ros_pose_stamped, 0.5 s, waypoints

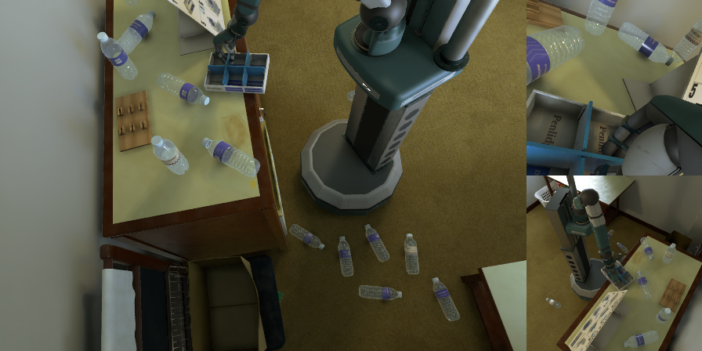R 416 -339 1004, 11 17 -98, 47 -88 -11, 12, tips 15 33 124, 21 60 125, 4 61 125. Base. Camera 613 508 2001, -8 -36 -93, -86 49 -12
pose: {position: {x: 0.4158, y: -0.3391, z: 1.0038}, orientation: {x: -0.966, y: -0.238, z: -0.073, w: 0.073}}
gripper: {position: 0.0122}
thumb: {thumb_x: 0.0149, thumb_y: 0.0334, thumb_z: 0.1241}
index: {index_x: 0.0212, index_y: 0.0604, index_z: 0.1250}
middle: {middle_x: 0.0040, middle_y: 0.0607, middle_z: 0.1250}
base: {forward: 0.0000, left: 0.0000, turn_left: 0.000}

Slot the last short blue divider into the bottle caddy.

pose: {position: {x: 0.3963, y: -0.3399, z: 0.9996}, orientation: {x: -0.969, y: -0.013, z: -0.073, w: 0.237}}
gripper: {position: 0.0123}
thumb: {thumb_x: 0.0150, thumb_y: 0.0336, thumb_z: 0.1241}
index: {index_x: 0.0212, index_y: 0.0599, index_z: 0.1251}
middle: {middle_x: 0.0040, middle_y: 0.0603, middle_z: 0.1249}
